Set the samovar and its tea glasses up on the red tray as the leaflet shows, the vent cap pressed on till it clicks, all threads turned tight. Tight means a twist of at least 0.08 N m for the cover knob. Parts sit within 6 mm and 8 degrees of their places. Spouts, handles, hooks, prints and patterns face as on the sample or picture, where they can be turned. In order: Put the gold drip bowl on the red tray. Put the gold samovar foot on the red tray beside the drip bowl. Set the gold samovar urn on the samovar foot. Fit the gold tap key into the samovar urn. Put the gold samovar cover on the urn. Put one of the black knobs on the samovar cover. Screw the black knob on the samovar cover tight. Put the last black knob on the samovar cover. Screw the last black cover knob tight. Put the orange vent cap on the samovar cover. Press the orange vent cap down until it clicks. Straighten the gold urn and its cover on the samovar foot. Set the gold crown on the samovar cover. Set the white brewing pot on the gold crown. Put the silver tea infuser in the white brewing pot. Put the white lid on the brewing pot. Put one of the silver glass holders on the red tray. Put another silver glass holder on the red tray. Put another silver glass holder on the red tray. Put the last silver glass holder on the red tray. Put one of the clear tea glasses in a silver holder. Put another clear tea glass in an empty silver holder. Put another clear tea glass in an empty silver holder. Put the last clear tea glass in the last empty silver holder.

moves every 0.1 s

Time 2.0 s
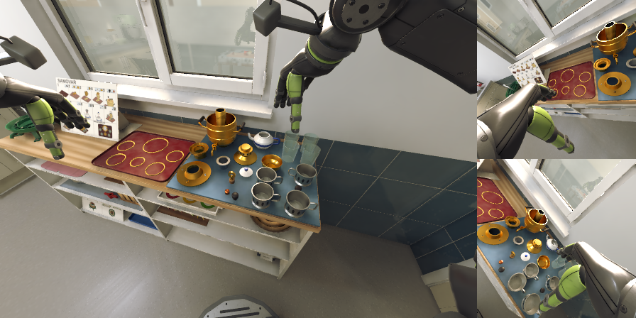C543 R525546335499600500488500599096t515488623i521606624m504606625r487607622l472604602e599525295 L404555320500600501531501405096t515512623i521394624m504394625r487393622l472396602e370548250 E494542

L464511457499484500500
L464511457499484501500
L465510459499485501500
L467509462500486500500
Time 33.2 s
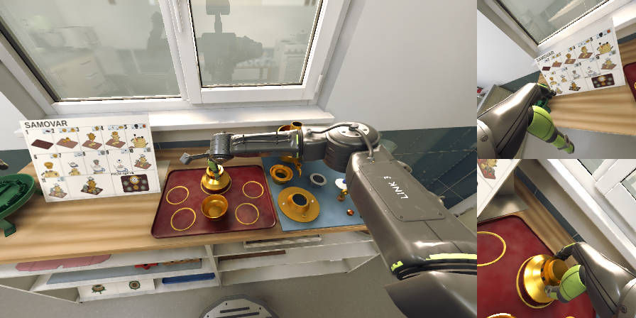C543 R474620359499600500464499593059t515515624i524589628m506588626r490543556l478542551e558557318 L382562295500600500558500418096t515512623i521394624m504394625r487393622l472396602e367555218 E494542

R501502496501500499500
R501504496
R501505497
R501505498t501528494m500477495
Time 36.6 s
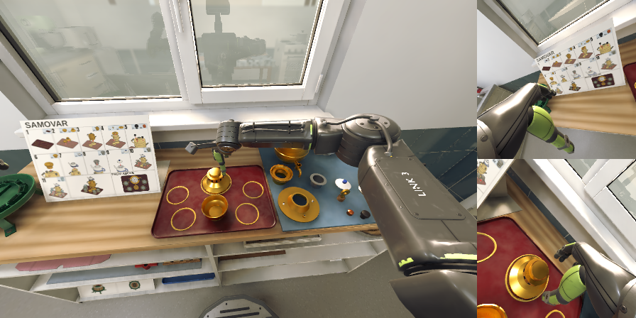C543 R482610362500600501465499594075t515502625i523592626m506592625r490541566l479539560e563552318 L382562295500600500558500418096t515512623i521394624m504394625r487393622l472396602e367555218 E494542

R545480519500504501500t500501500m500499500l501500500e531491494
R549478521500505500500t500505500i500499500m500497500e532490492
R550477522500505500500t500509500i500497500m500495500r500500497l500501498e532491490
R550477522499505500500t500498500i500499500m500501500r500499500l499500500e528492490
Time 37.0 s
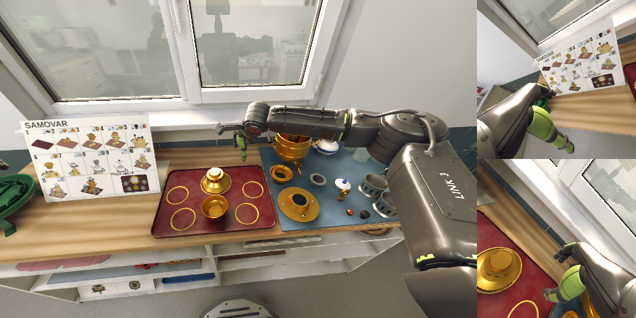C543 R502601372500600501472499596063t515510625i523589626m506588625r490541564l479539558e577548314 L382562295500600500558500418096t515512623i521394624m504394625r487393622l472396602e367555218 E494542

R551478522499505500500m500502500l500500501e527493489
R550478522500505500500r500500502e524493489
R550478521500505500500e521493489
R550477521500505500500
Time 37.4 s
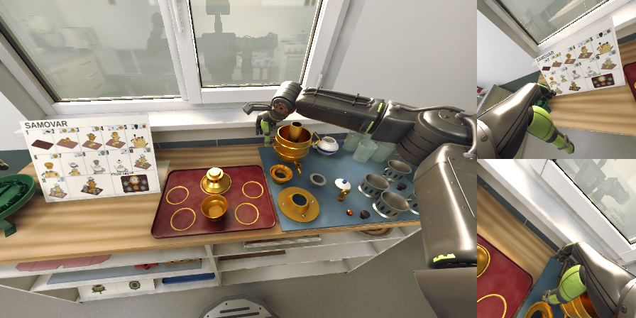C543 R523592382500600500479499598071t515504625i523590626m506590625r490540566l479539560e588545310 L382562295500600500558500418096t515512623i521394624m504394625r487393622l472396602e367555217 E494542

R551477522500506500500
R550477522500506500500
R549478521500505500500
R548479520500504500500
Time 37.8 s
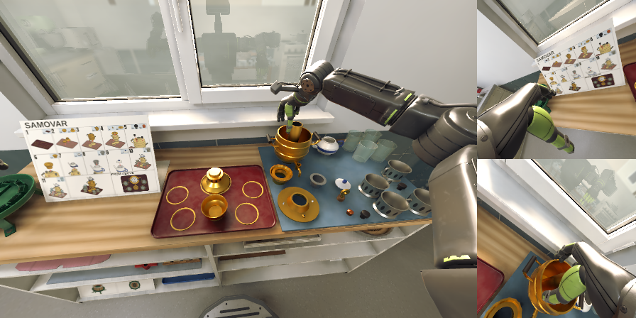C543 R544583392499600500487500599071t515504625i523590626m506590625r490540566l479539560e593544307 L382562295500600500558500418096t515512623i521394624m504394625r487393622l472396602e366555218 E494542

R542484518500503500500e502495498
R532493513
R519499507
R508501502
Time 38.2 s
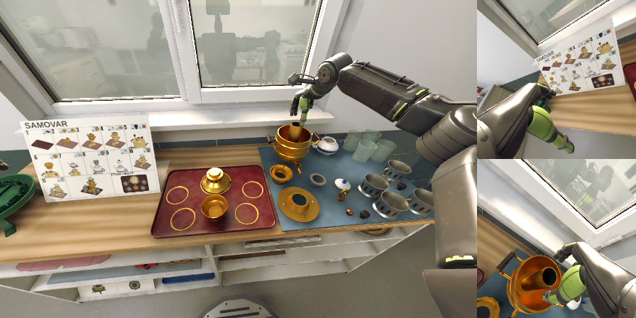C543 R555580397499600500489500599071t515504625i523590626m506590625r490540566l479539560e594543306 L382562295500600500558500418096t515512623i521394624m504394625r487393622l472396602e366555217 E494542

hold
hold
hold
hold
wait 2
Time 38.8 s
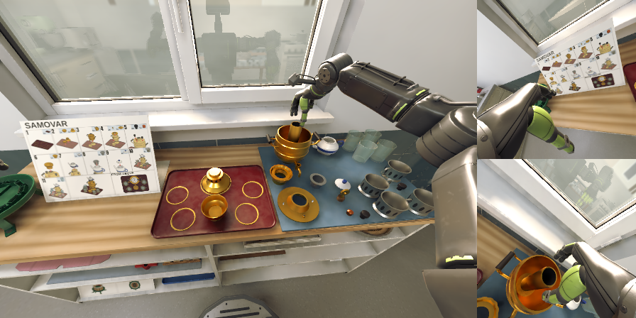C543 R556580397499600500489500599071t515504625i523590626m506590625r490540566l479539560e594543306 L382562295500600500558500418096t515512623i521394624m504394625r487393622l472396602e366555217 E494542

R501506498500501500500t500503500i500497500m500495500
R501514497
R502519498m500495500
R501519499t500503500i500497500m500495500
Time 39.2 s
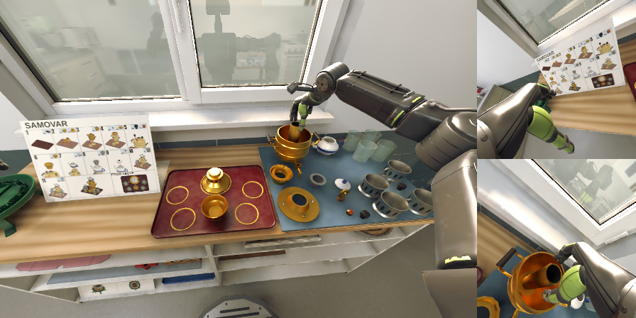C543 R556587397500600500490500599064t515506625i523587626m506585625r490540566l479539560e596546306 L382562295500600500558500418096t515512623i521394624m504394625r487393622l472396602e366555217 E494542

R500515499m500495500
R500511499t500503500i500497500m500495500
R501505499t500503500i500497500m500495500
Ri500496500m500495500
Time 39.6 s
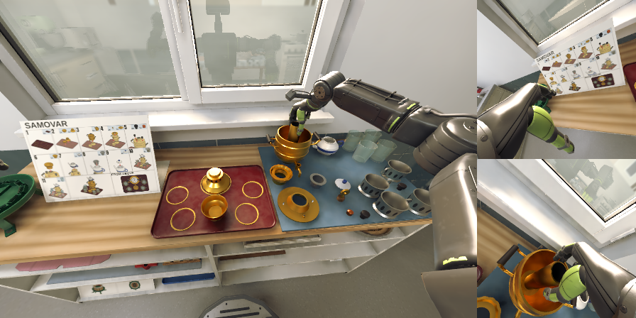C543 R556591397499600500490500599056t515510625i523583626m506578625r490540566l479539560e596548306 L382562295500600500558500418096t515512623i521394624m504394625r487393622l472396602e366555217 E494542

Rt500503500m500495500
Rt500503500i500496500m500495500
Rt500504500i500495500m500500499
Rt500504500i500495500m500501500
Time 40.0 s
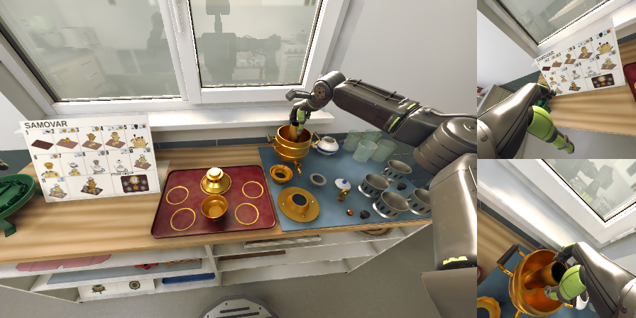C543 R556591397500600500490500599048t516514625i523577626m506577625r490540566l479539560e596548305 L382562295500600500558500418096t515512623i521394624m504394625r487393622l472396602e366555217 E494542

Rt500504500i500494500
Rt499505500i500494500
Rt499505500i500499500
Rt500501499i500497499m500499499
Rt501511498i499491498m500493498r500500499l500500499
Rt502523495i499485497m500488497r500500497l500500497
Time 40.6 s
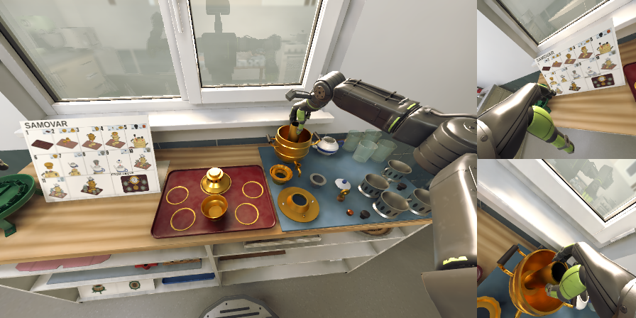C543 R556591397500600500490500599043t515518624i524575626m506577625r490540566l479539560e596548305 L382562295500600500558500418096t515512623i521394624m504394625r487393622l472396602e366555217 E494542

Rt503532491i498481496m499485496l501500497
Rr500500497
Ri498481496m500485496r500500497l501501497
Rt502528492i498483496m500487496
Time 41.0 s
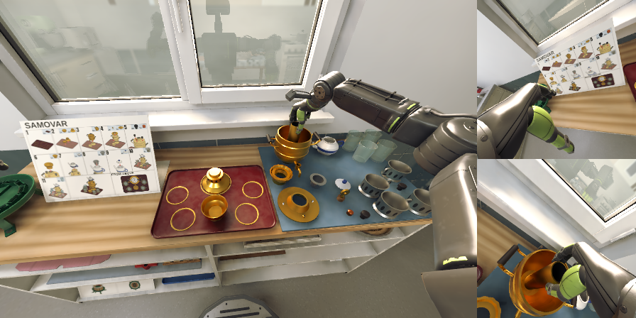C543 R556591397500600500490500599040t515519624i524574626m506575625r491540562l479540556e596548305 L382562295500600500558500418096t515512623i521394624m504394625r487393622l472396602e366555217 E494542

Rt501522495i498486497m500489498r500500497l500500498
Rr499500497l500500498
Rm500489497l500500498
Rr500501498l500501498
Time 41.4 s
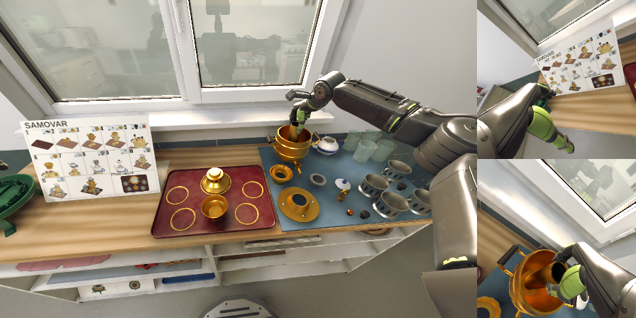C543 R556591397500600500490500599040t515519624i524574626m506575625r490540558l479540553e596548305 L382562295500600500558500418096t515512623i521394624m504394625r487393622l472396602e366555217 E494542

hold
R501497499
R501489498r499501499l500501499
R498479497
R486469493t502526493i498485496m500488496r500501499e495485501
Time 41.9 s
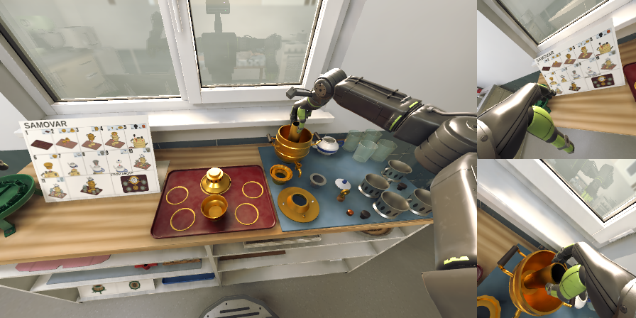C543 R556588396500600500490500599039t515519625i524571626m506575625r490542557l478542551e596547305 L382562295500600500558500418096t515512623i521394624m504394625r487393622l472396602e366555217 E494542

R473465487t503529492i498486497m500486496r500501499e493481500
R462475482t502522492i499492497m499488496e490486503
R455491480t501513496i500491498m499491498r500501499e488491505
R454496481t497485507i502504503m500502504r500498510l501497508e486490505
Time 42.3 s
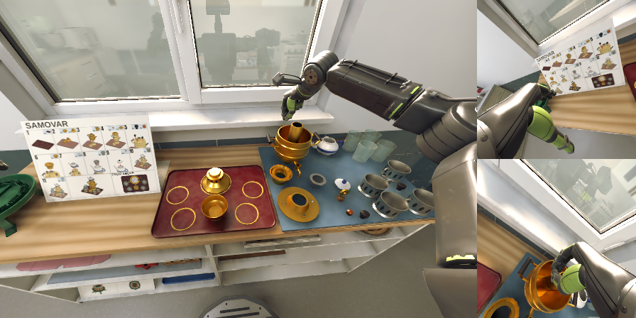C543 R541578390500600501490499599000t518548617i522557622m506560621r490542556l478542551e593541307 L382562295500600500558500418096t515512623i521394624m504394625r487393622l472396602e367555218 E494542

R471497487t497485508m501503505e490494504
Rt498490505i501501502m501501503
Rt499501502i500497501m500496501l500500502
R502499499t500505500i500496500m500495500
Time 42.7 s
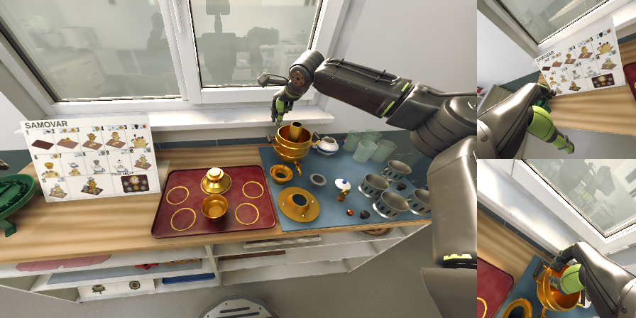C543 R533578386500600500490500599009t515535624i524559625m506560625r490540566l479539559e590539307 L382563295500600500558500418096t515512623i521394624m504394625r487393622l472396602e367555217 E494542

Rt500505500i500495500m500495500
Rt500505500i500495500m500494500
Rt500504500i500495500m500495500
Rt500503499m500498499
